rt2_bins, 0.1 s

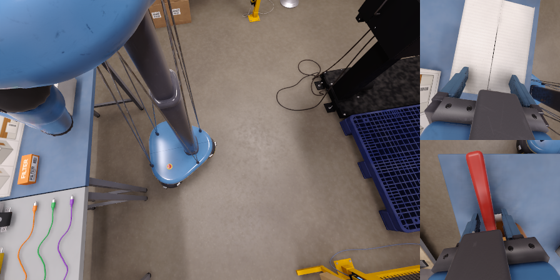R 444 -579 876, 0 0 -100, -14 99 0, 50. L 532 -154 982, -3 -52 -86, -100 5 0, 94. Base. Camera -240 488 1692, -3 -33 -94, -98 20 -4

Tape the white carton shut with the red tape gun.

0 128 128 127 128 128 128 120 128 128 128 128 128 128 0 128 128 128
